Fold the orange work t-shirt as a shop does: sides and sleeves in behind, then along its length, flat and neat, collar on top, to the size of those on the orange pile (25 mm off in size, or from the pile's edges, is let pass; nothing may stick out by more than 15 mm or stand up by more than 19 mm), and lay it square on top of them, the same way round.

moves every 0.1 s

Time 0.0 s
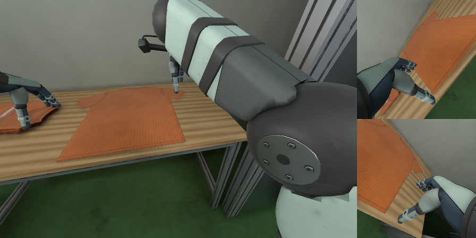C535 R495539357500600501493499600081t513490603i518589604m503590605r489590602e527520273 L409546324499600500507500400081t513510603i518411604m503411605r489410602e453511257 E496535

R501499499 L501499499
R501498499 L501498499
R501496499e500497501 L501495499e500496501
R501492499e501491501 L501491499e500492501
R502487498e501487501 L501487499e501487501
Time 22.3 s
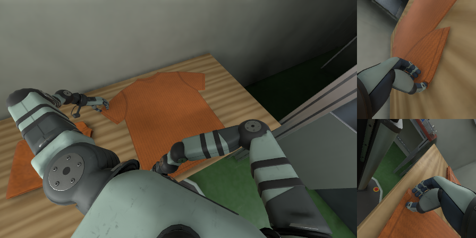C560 R470667264500600500409500459026t512520605i518558605m503557605r490558602e552590289 L384667364496600508415500448025t512479605i517441605m504442606r490443602e394578306 E525560

R503503501t501506499i500496500m500495500r500495500 L504501499m500506500r500505500
R503503500i500496500m500495500r500495500 L503500499t500496500i500504500m500506500r500505500
R503503500t500504500i500496500m500495500r500495500 L503501499t500496500i501505500m500506500r500505500
R503502500i500496500m500495500r500495500 L503501499t500495500i501505500m500506500r500505500
R504502501t500504500i500495500m500495500r500494500 L503501498t500495500i500505500m500506499r500505500
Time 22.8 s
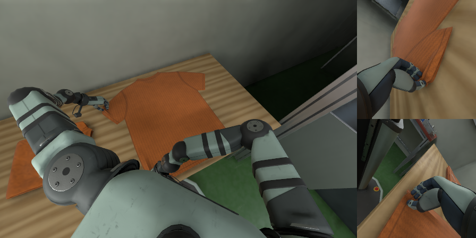C560 R471667264500600500409500459013t512525604i518552605m503549605r490549602e554589289 L385667365496600508415500448010t512473605i518449605m503451606r490451602e395577307 E525560

Rt500504500i500495500m500495500r500494500 L503501498t500495500i500505500m500506499r500505500
R503503500t500504500i500495500m500495500r500494500 L504501499t500494500i500505500m500506499r500505500
R504503500t500504500i500495500m500495500r500494500 Lt500494500i500505500m500505500r500506500
Rt500505500i500495500m500494500r500494500 L502501498t500493500i500505500m500505500r500506500
R502503500t500505500i500494500m500494500 Lt500492499i500505499m500506499r500505500
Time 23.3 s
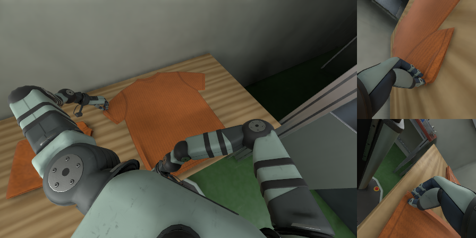C560 R472667265499600500409499459003t512529605i518545606m503543606r489540603e555589289 L386667365496600508415500448000t512469606i518455606m503457607r490460603e395577308 E525560

Rt500506500i500494499m500494499 Lt500495499i500506499
Rt500503499m500498499 Lt501496498i500506498m500503498
Rt502520493i499489496m501493497 Lt501495498i500505498m501503498
Rt504534483i498480490m501488493 Lt502478492i499509496m501507496
Rt507543473i496475485m502485491 Lt505463483i498516492m501512494
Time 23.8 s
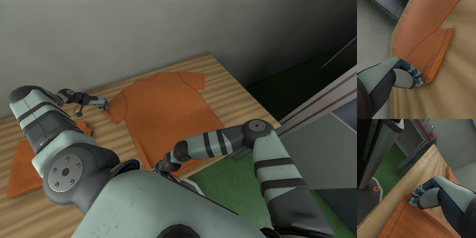C560 R472667265499600500409499459000t513529605i518543606m504541606r489539603e555589289 L386667365495600508415500448000t512468606i518458605m503458606r490462603e396577308 E525560

Rm501485491 Lt507455472i497522487m502515491
Li497523487
Rt506542474
hold
hold
R502501500 L502498498
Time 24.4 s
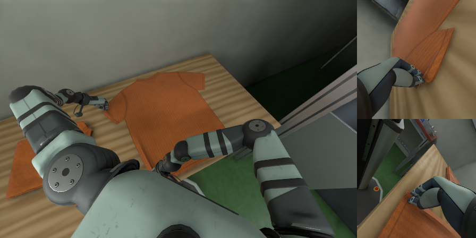C560 R472667265499600500409499459000t513530605i518543606m503541606r490539603e555589289 L386667365496600508415500448000t512466605i518457606m502458606r490462603e396577308 E525560

R502499500 L502494498
R502497500 L503489499
R503494499 L505484500
R503492499 L506480500
R504491500 L507477500
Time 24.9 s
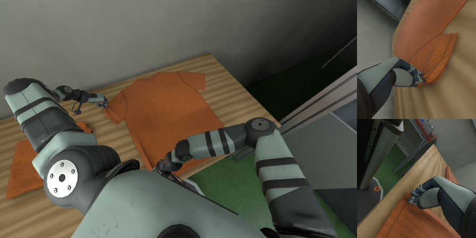C560 R474664265500600500409500459000t513530605i518543606m503542607r490539603e557587289 L388661365496600507415500448000t513464605i518457606m502457606r490462603e398571310 E525560

R504490500 L509476502
R504491501 L510476503
R504492502 L509479502
R504494501 L508484501
R503496499 L506491500
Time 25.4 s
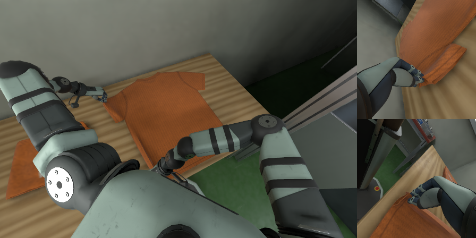C560 R475660266500600500409500459000t513530605i518543606m503542607r490539603e559583289 L392650367496600508415500448000t513464605i518457606m502457606r490462603e402560313 E525560

L502497499
hold
hold
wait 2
R501500499
R501500499 L501500499
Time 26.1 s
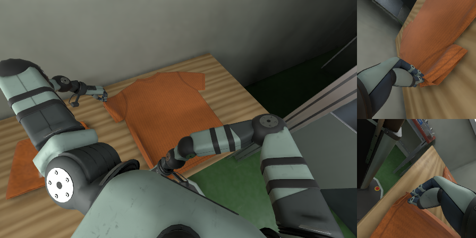C560 R476660266500600500409500459000t513530605i518543606m503542607r490539603e559583289 L393650367496600507415500448000t513464605i518457606m502457606r490462603e402560313 E525560

R501500499
hold
hold
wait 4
L501497498
R501498499 L503492499
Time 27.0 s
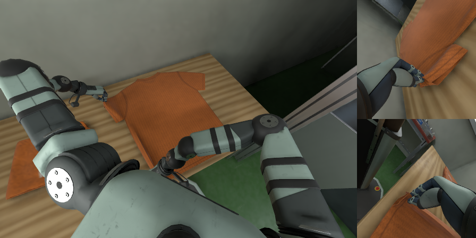C560 R476660266500600500409500459000t513530605i518543606m503542607r490539603e559583289 L393649367496600507415500448000t513464605i518457606m502457606r490462603e402560313 E525560

R502496499 L506487501
R504494500 L509481502
R504494500 L511477503
R504493500 L514475505
R505493501 L515476506
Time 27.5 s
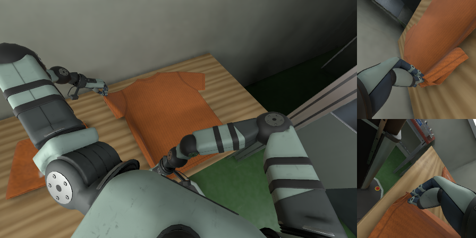C560 R478657267500600500409500459000t513530605i518543606m503542607r490539603e561581289 L398639370496600508415500448000t513464605i518457606m502457606r490462603e407552315 E525560

R506493502 L517477507
R506493502e506498499 L519478508
R507494501 L521478509
R507494501 L523479509
R508494503 L524482510
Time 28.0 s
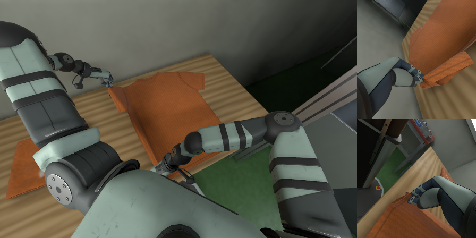C560 R481654268500600500409500459000t513530605i518543606m503542607r490539603e565579289 L409628376496600508415500448000t513464605i518457606m502457606r490462603e414542316 E525560

R508495503 L526484511
R508496503 L526487511
R509497503 L526489511
R509498502 L527491512
R509498502 L528493512
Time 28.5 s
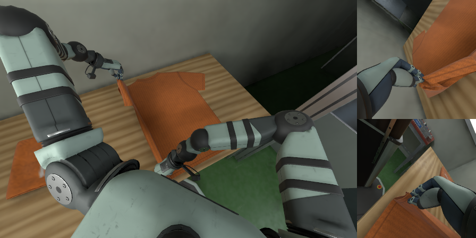C560 R485652270500600500409500459000t513530605i518543606m503542607r490539603e569576288 L421622382496600507415500448000t513464605i518457606m502457606r490462603e423537319 E525560

R509498503 L528494512
R509499503 L528496512
R509500503 L528499512
R509500503 L529501512
R509500503 L528504512
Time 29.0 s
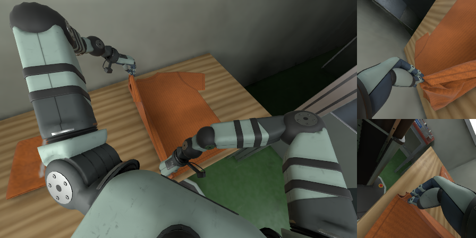C560 R490652273500600500409500459000t513530605i518543606m503542607r490539603e573575287 L438622391496600507415500448000t513464605i518457606m502457606r490462603e431537322 E525560

R509501503 L528506512
R509502503 L527508512
R509502503 L526509511
R509503503 L525511511
R508504502 L525513510
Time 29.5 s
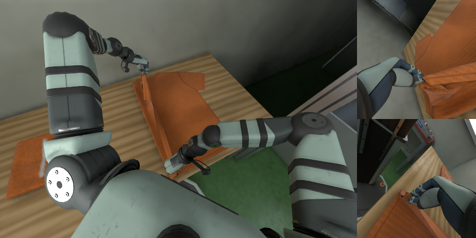C560 R494653275500600500409500459000t513530605i518543606m503542607r490539603e577575285 L451627398496600507415500448000t513464605i518457606m502457607r490462603e438543327 E525560

R508505502 L524516510
R508505503 L523518509
R507505502 L521520508
R507505501 L520521507
R507506501e504506498 L518522507
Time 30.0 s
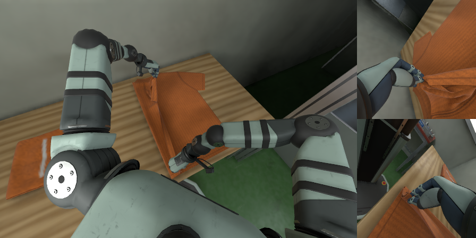C560 R498656277500600500409500459000t513530605i518543606m503542607r490539603e580576284 L463639404496600507415500448000t513464605i518457606m502457607r490462603e444553331 E525560

R506507502e505507497 L516523506
R506507502 L514524505
R505506501 L512523504
R504505500 L510518502
R503504499 L507514500
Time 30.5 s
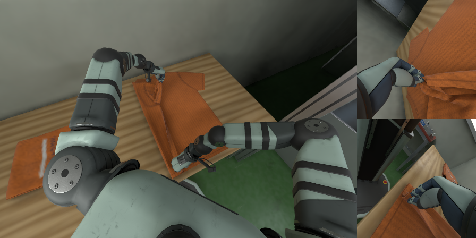C560 R501660278500600500409500459000t513530605i518543606m503542607r490538603e581578283 L470651407496600507415500448000t512464605i518456606m502457607r490462603e447566334 E525560

L503507499
hold
L500499498
hold
hold
hold
hold
L500498498
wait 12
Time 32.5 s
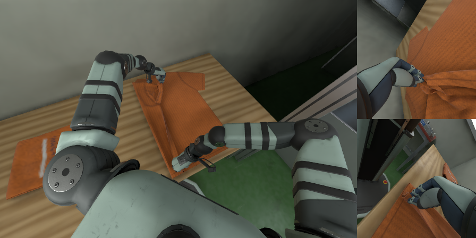C560 R501660278500600500409500459000t513530605i518543606m503542607r490538603e581578283 L470652407496600508415501448000t512464605i518456606m502457607r490462603e447569334 E525560

R501501499 L501503498
R502503500 L502507499
R502504500 L502510499
R502504499 L503509499
R501503499 L503509499
